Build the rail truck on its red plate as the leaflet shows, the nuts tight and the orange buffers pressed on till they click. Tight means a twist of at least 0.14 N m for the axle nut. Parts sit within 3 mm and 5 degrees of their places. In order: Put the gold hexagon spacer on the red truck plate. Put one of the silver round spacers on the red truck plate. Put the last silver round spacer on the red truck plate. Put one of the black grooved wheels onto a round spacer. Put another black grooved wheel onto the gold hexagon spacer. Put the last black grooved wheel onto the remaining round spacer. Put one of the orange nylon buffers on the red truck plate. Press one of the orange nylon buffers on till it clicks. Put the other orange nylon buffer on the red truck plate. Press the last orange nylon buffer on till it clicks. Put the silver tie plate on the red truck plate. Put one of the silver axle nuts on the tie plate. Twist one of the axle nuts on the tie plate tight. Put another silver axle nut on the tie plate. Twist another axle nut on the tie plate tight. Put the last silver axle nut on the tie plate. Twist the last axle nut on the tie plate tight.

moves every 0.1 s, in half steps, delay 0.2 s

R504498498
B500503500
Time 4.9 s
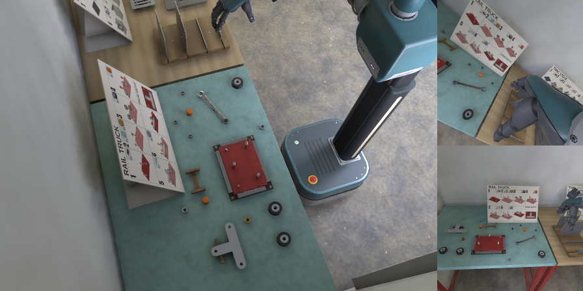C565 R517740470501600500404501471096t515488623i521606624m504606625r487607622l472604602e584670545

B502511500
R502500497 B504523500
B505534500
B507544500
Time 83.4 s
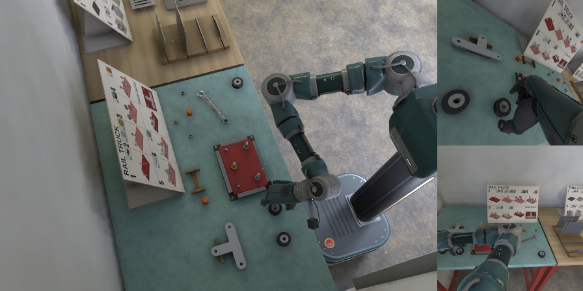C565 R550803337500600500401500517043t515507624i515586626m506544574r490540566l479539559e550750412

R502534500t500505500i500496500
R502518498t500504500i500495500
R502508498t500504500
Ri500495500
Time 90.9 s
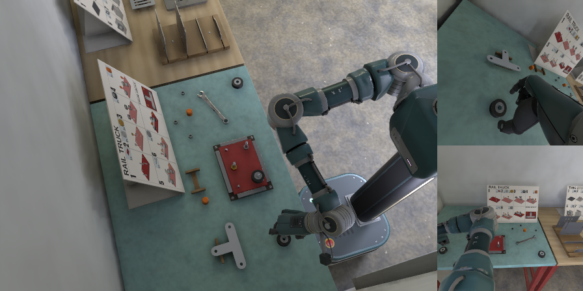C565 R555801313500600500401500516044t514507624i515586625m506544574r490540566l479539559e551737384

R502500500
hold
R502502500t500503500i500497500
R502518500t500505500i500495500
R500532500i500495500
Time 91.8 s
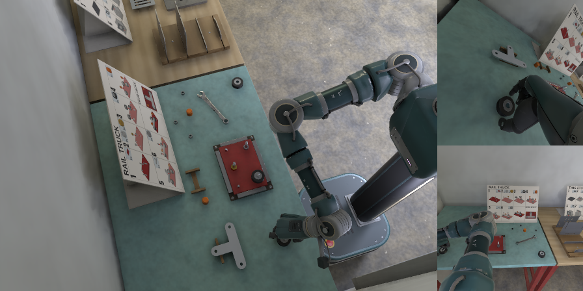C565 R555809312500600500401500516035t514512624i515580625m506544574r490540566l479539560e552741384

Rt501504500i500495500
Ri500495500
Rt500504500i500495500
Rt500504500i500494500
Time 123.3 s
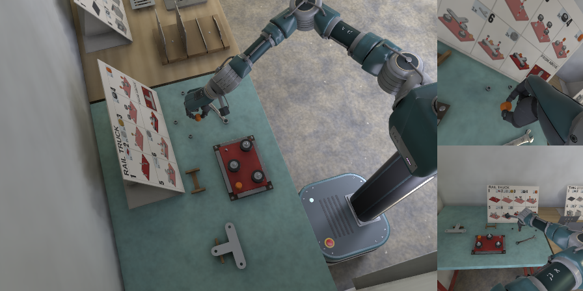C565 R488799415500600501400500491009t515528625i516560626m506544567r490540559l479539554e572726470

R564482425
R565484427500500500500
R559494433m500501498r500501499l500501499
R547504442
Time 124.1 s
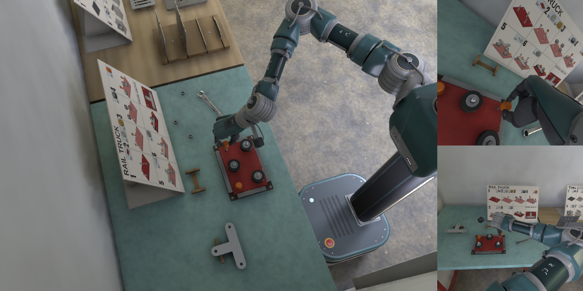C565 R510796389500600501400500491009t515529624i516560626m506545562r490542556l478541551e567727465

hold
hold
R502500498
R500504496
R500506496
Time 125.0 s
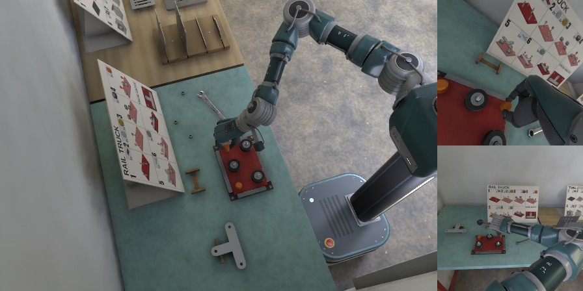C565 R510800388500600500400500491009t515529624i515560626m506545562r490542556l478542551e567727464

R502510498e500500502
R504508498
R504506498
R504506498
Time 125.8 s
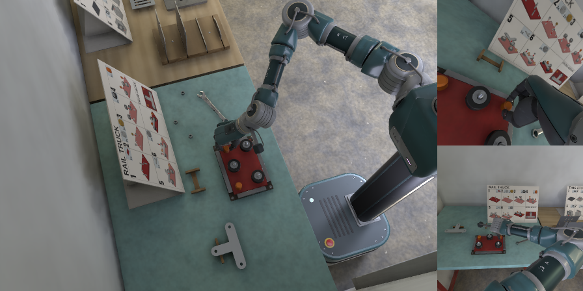C565 R510803389500600500400500491009t515529624i515560626m506545562r490542556l478542551e566728463

hold
hold
hold
hold
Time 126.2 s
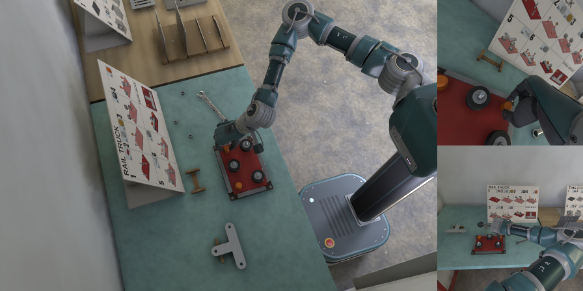C565 R510803388500600500400500491009t515529624i515560626m506545562r490542556l478542551e566728463

hold
R504498500t501509498i501490497
Rt500502500i500498500
Rt500499500i500501500
R504496498t500498500i500501500
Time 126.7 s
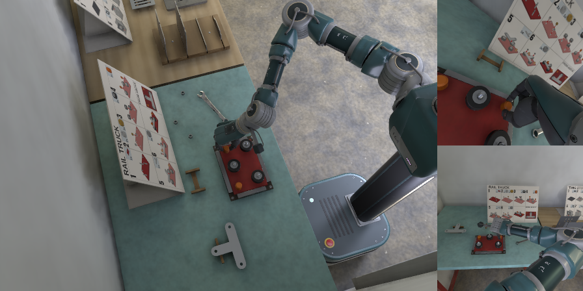C565 R510803389500600500400500491010t515529624i515561626m506545562r490542556l478542551e566728463

R502492500t500498500i500501500
R502488500t500497500i500502500
R504482500t500495500i499508499m500500502r500499502l500499501
R504478498i500506499m500497504r501497503l501498505
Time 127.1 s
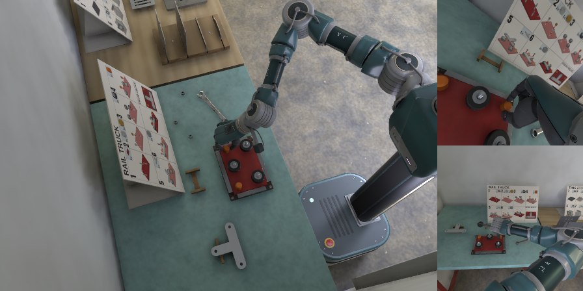C565 R510802389500600500400500491013t515526624i515563626m506545562r490542556l478542551e567728464

R502482498t501499500m500500506r500499506l500499503
R502488500t500502500m500499507r500499504l501499506
R502492500t500502500m500500506r500500503l501499504
Rt500501500m500500502r500500502
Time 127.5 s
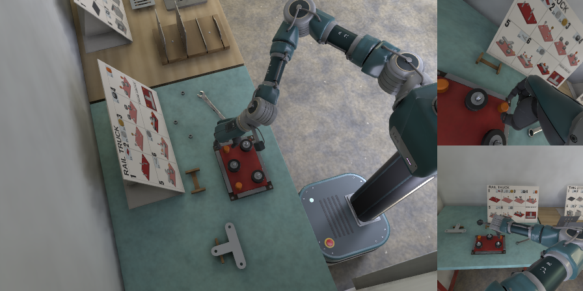C565 R510798389500600500400500491018t515524624i515569626m507544568r490540561l478540555e567727464

Rm500500502r500500502l500500502
Rm500500502r500500502
Rt500503500i500497500m500500503r500500503l500500501
R502500498t500505500i500495500
R502502498t500505500i500495500
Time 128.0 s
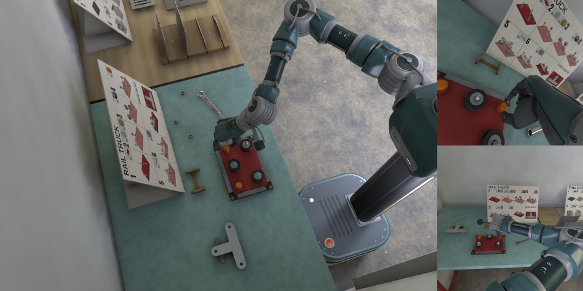C565 R510798389500600500400500491017t515525624i515569626m507543573r490540564l478540559e567727464

Rt500505500i500494500
Rt500504500i500494500
R504500500t500504500i500494500
Rt500505500i501494500
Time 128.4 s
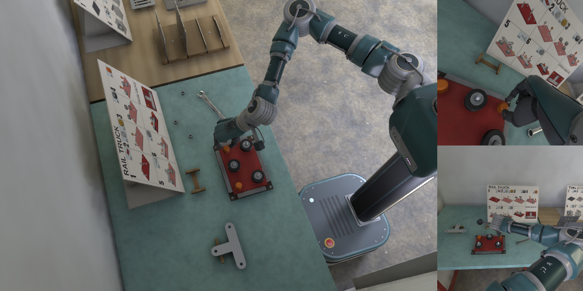C565 R510798389500600500400500491008t515531624i515563626m507543574r490540566l478539559e567727464

R502502498t500505500i501494500
R502502498t500505500i501494500
R502504498t500505500i501494500
R502506500t500505500
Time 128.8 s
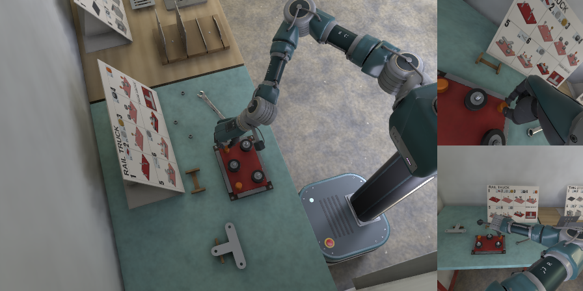C565 R510799389500600500400500491000t515536625i516556626m507543574r490540566l478539559e567727464

R502506500t500505500i500497499
R502508500t500509497i501491497r500500499
R502512500t501516494i502484494m500500497r500500497l501500498
R502514500500500500500t502517493i503483493
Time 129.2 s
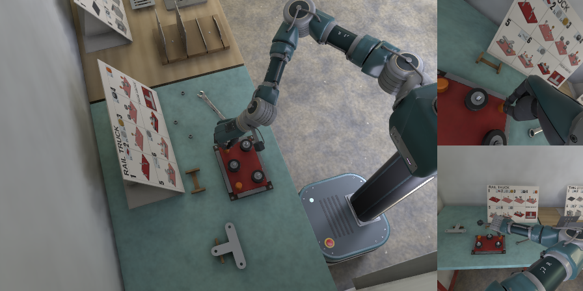C565 R510800389500600500400500491000t515539625i517551625m507543574r490540566l478539559e567727464

R504518500t501511496i501489496m500500497r500500497l501500497
R504522500t501509497i500492497m500500497r500501498
R504524500m500500498l500500499
R502500500500500500500
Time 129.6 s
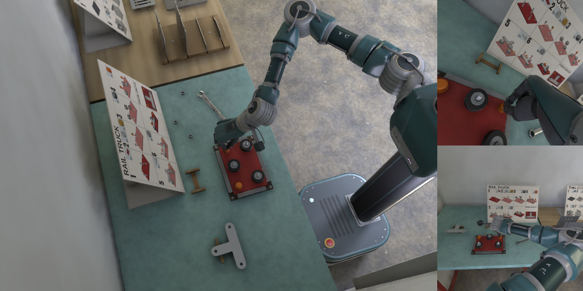C565 R510800388499600500400499491000t513539625i517550625m507544571r490540563l479539557e567728464

Rm500500501
R502500500500500500500t502504499i500499500r500500501
Rt502511497i501492497l500500501
hold
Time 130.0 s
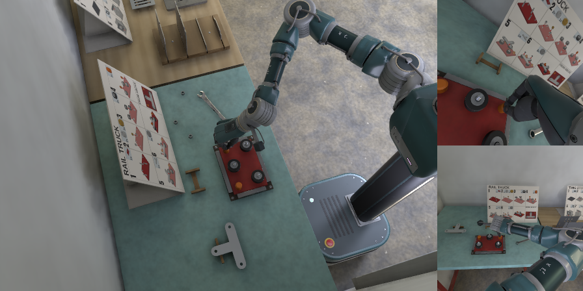C565 R509800388499600500400499491000t514538625i517548625m507543570r490541562l479539556e567728464

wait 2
Rt502507498i501495498m500500499r500500499l500500499
Rt501507498i501496498r500500498l500501498
Rt501506498
Ri501497499m500500499
Rt501502499i500503501l501500500
Rm500500502r500500502l501499502
R504486500t501503499m500500503r500500503
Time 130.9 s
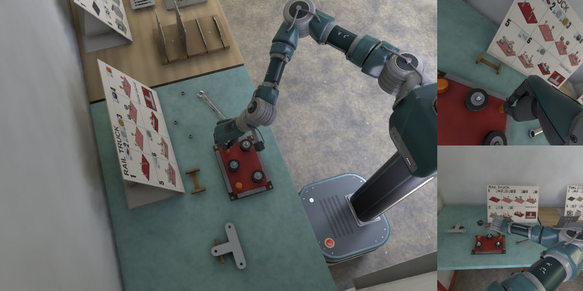C565 R510800388499600500400499491000t514539625i518549625m507544569r490541561l478540555e567728464

R504466500t501508498i501496498l500499502
R502448498500500500500t501510497i501493497r500500501
R504444496t501508498i500495498m500500499r500500499l500500499
R504458498502500498500t501505499i499499500m499500500r500500499l500501500
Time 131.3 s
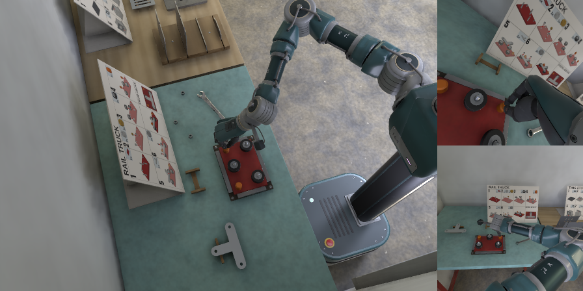C565 R510795389499600500400499491000t514539624i518549625m507544571r490541564l479539557e568726465

Rt502506499m500500501r499500500
R500496500t502505499r500500501l500500501
Rt502508498i501496499m500500501
R502498498t502505498i501498499m500500499r500500499l501500499
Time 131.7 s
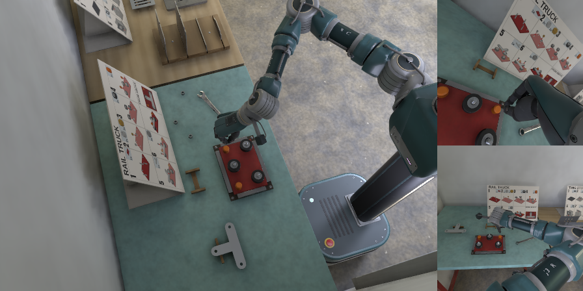C565 R510789389501600500400501491000t514539625i517550625m506544572r490541563l478540557e568724466

R504498498r500500499l501500499
Rt501505498i500496498
Rt501502500i499500500m500500501
Rt500488503i500513503m499499514
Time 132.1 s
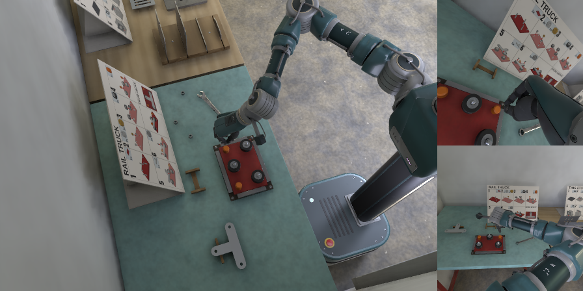C565 R510789389501600500400501491000t514541624i517552625m506544571r490540563l479540557e568724466

Rt500472503i502536503m498513538r500500501
Rt501453499i505548499m499544550r500500502l500500502
Ri506534497m501556537
Rt501474496i505517497r500500502
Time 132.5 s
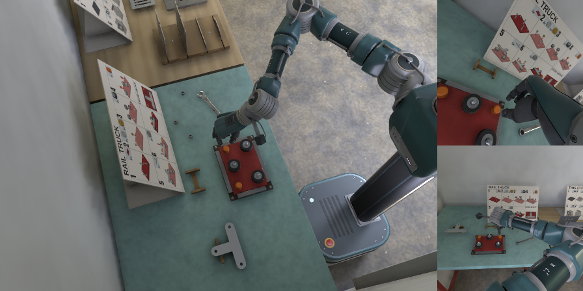C565 R510789389501600500400501491041t514514627i518585629m505556610r490540564l479540557e568724466

Rt500488497i503509497m501521501l500500501
Rm500512499
Rm500508500
hold
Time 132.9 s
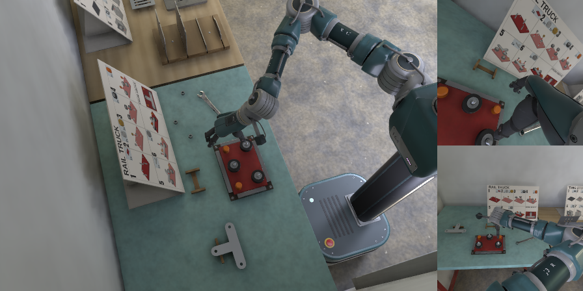C565 R510789389501600500400501491096t515488623i523602625m506601625r490540566l479539559e568724466

hold
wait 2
R504480492t500509502i500498500m500495500
R503464478t500515502i500492500m500490500
R503466448500498502500t500515501i500492499m500488500e472484469
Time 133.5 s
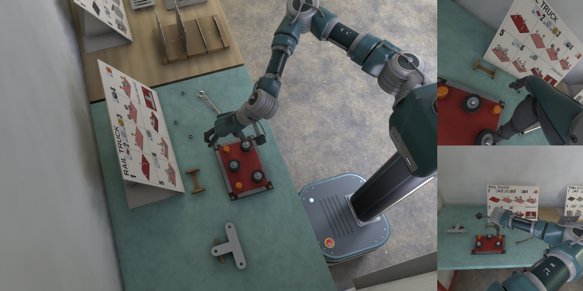C565 R510788389501600500400501491096t515488623i523602626m506606625r490540566l479539559e568724465

R506482420500494500500t500511500m500488500e459488446
R507500402500492500500t500509500i501493499m500488500e451498432
R507514398500492500500t500512500i501489500m500488500e450510424
R507518398500492502500t500511500i500487500m500488500e454510420
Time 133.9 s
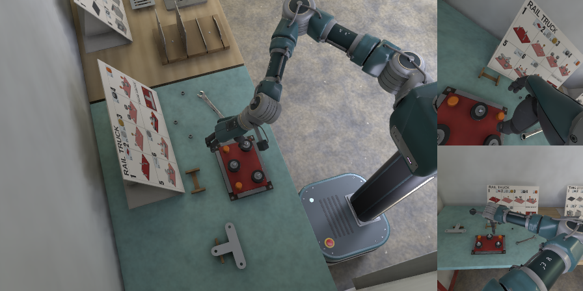C565 R510783379500600500401500489074t515504625i523592625m506594625r490540566l479539559e563721459

R509520399500492502500t500501500i500499500m500499500e462512418
R509520399500492500500t501509499i499495500m500495499r500500499l500500499e466516418
R507520400500492500500t500502500i500496500m500496500r500500501l500499500e470514411
R507520398498494502500i500495500e476516413
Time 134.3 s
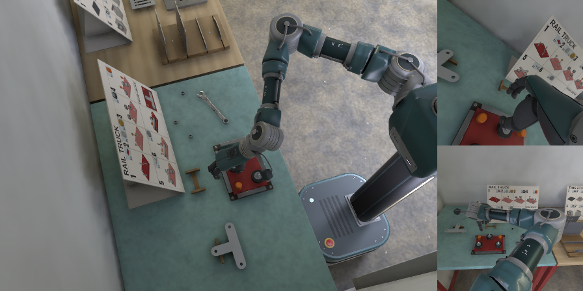C565 R511787354500600501402500482053t515514625i524582625m506582625r490540566l479539559e551724437

R509522397498494502500t500504500i500497500m500497500r500500501e482520413
R507522400500492502500t500499500i500499500m500499500e486518409
R507526402500492502500e492518408
R506528416500492500500
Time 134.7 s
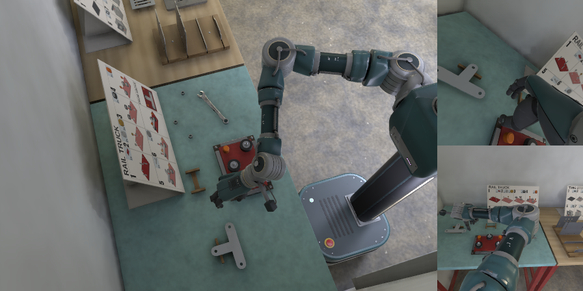C565 R512792333500600500403500477042t515520625i523577625m506576625r490540566l478539559e546727417

R505530432498492500500t500499500
R506536460
R503530482
R502518494
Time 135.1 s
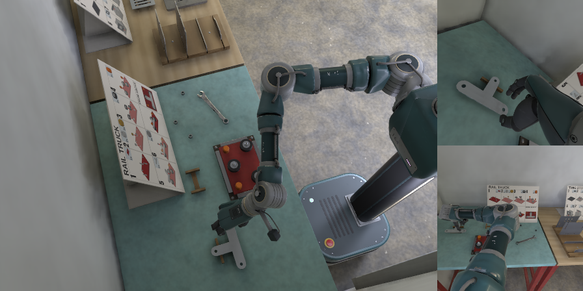C565 R513799316500600500404500472044t515517625i523576625m506576625r490540566l478539559e546732404

hold
hold
hold
R506512500
R506526500
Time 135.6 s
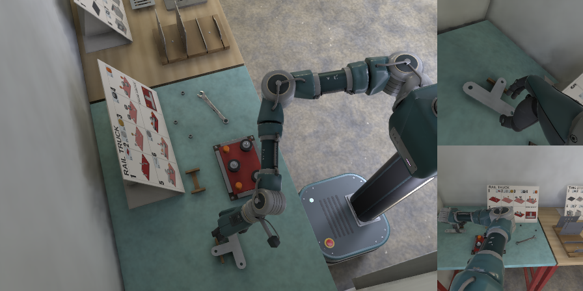C565 R513802315500600500404500472044t515517625i523576625m506576625r490540566l478539559e547734403

R506526500
R504516500
hold
hold
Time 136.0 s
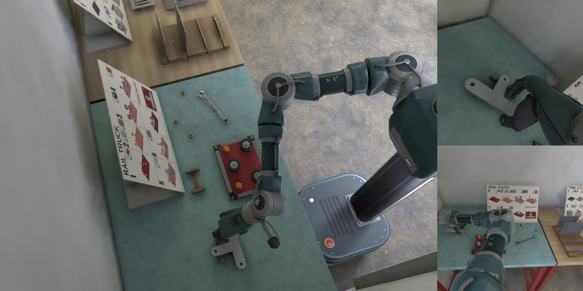C565 R514806315500600500404500472044t515517625i523576625m506576625r490540566l478539559e547737403

hold
R502500498t500505500i500495500m500495500
hold
Rt500505500i500495500m500495500
Rt500505500i500495500m500495500
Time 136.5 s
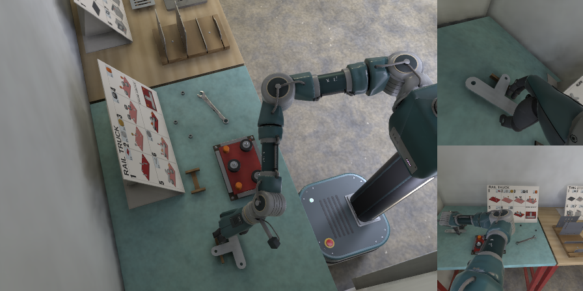C565 R514807315500600500404500472040t515519625i524574625m506574625r490540566l478539559e547737403

Rt500505500i500495500m500495500
Rt500505500i500495500m500495500
Rt500501500i500495500m500495500
Rt500505499i500498499m500498499
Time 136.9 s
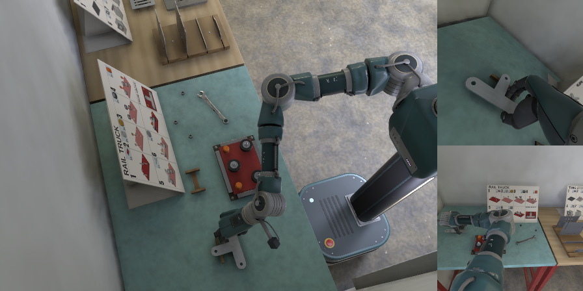C565 R514807315500600500404500472028t515525625i524568625m506568626r490540566l478539559e547737403

Rt501514496i499495498m500495497r500500497l501501498
Rt502524493i499492497m500492496
Rt502524492i499490497m500490496r500500497l501501497
Ri499489497m500489496r500500497
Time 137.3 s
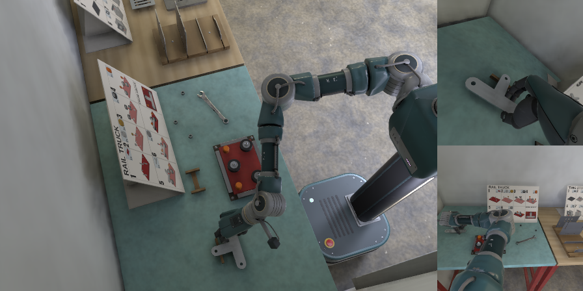C565 R514807315500600500404500472026t515526624i524567625m506567625r490540565l479539558e547737403

Rt502522493l500500498
Rr500500497l500500498
Rr500500497l500500498
hold
Rm499489496r500501497l500501498
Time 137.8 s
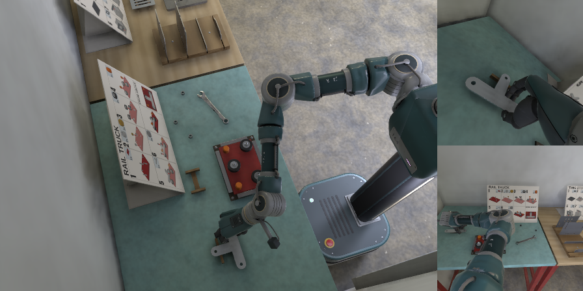C565 R514807315500600500404500472025t515527624i524567625m507567625r491540560l479540554e547737403

R502494500
R502486500
R504478504r499501498l500501498e498484504
R506470510e496478510
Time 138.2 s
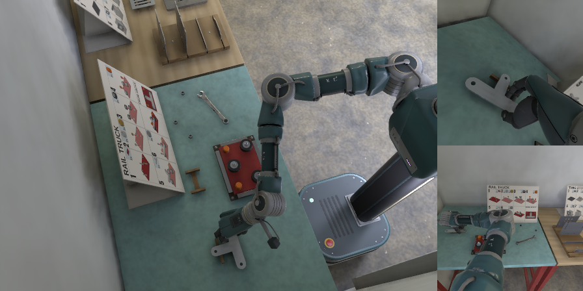C565 R514807315500600500404500472025t515527624i524567625m507567625r491541558l479541552e547737403

R509466528
R512468549
R517470569
R522474585e504478586
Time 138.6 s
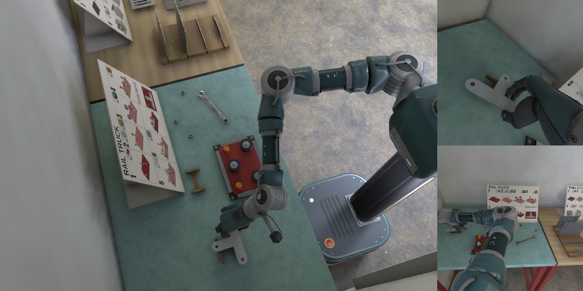C565 R515800321500600500404500472025t515527624i524567625m506567625r490542556l478542551e546732410

R525476595e511478596
R525478597498500498500e519482601
R525478595
R525478595
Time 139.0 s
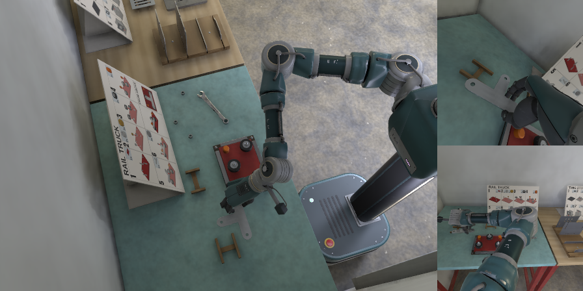C565 R520795341500600499404499472025t515527624i524567625m506567625r490542556l478542551e549728430

R525478597
R525480597e549484600
R525480595498500498500e557482595
R523482595
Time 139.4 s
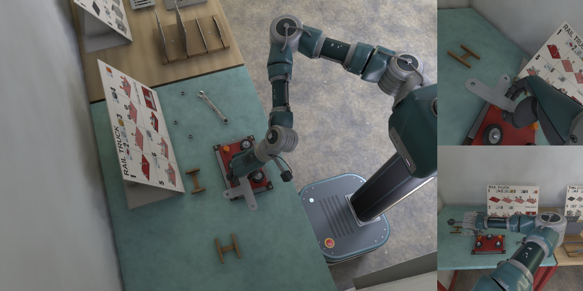C565 R524790362500600498404499472025t515527624i524567625m506567625r490542556l478542551e557725451

R522490587
R520500573
R515512551
R507520530
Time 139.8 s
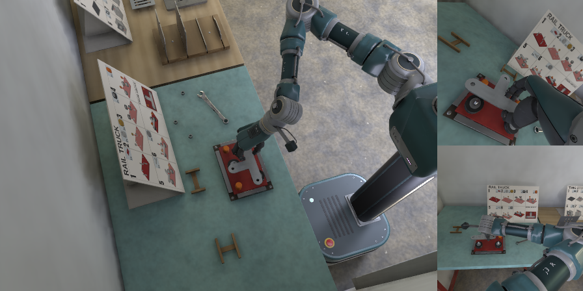C565 R529788380500600497404500472025t515527624i524567625m506567625r490542556l478542551e571724468

R505518512
R502510502
hold
hold
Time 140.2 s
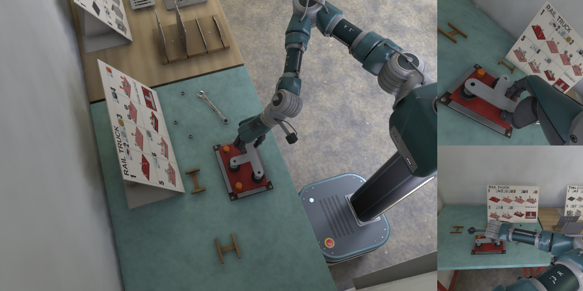C565 R529792384501600497404500472025t515527624i524567625m506567625r490542556l478542551e574725472

R502498498498500500500
hold
R502498500
Rt503522493i498488497r500501500
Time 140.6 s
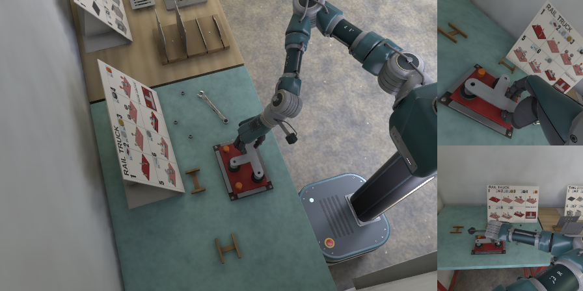C565 R529792384501600496404500472025t515527624i524567625m506567625r490542556l478542551e574725472

hold
R504500500498500500500
R504502500
R504502500496500500500
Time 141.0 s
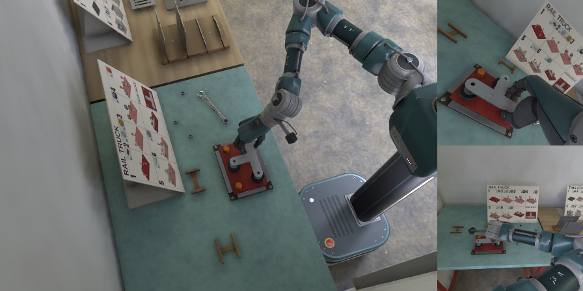C565 R529792385501600496404500472025t516527624i523567625m506567625r490542556l478542551e575725472

R504504500
R504506500498502500500
R502506500
R502506498
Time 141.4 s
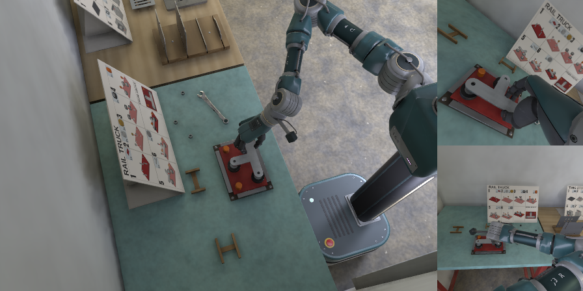C565 R530793385501600494404499472025t516527624i523567625m506567625r490542556l478542551e575726473

R502506498
R504506498
R502506500
R502508500
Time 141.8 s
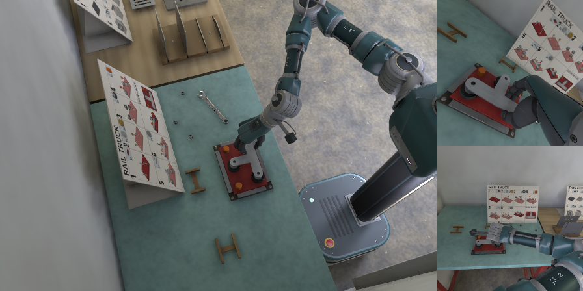C565 R530794385501600494404499473025t516527624i523567625m506567625r490542556l478542551e575726472

R502508500
R504506498
R504506498
R504506498
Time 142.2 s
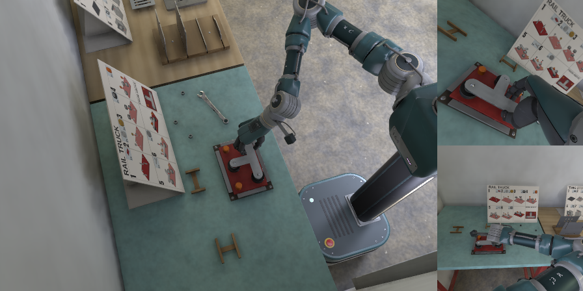C565 R530796385501600494404499473025t516527624i523567625m506567625r490542556l478542551e575727472

R504506498
R504506500
R504506500
R502506500
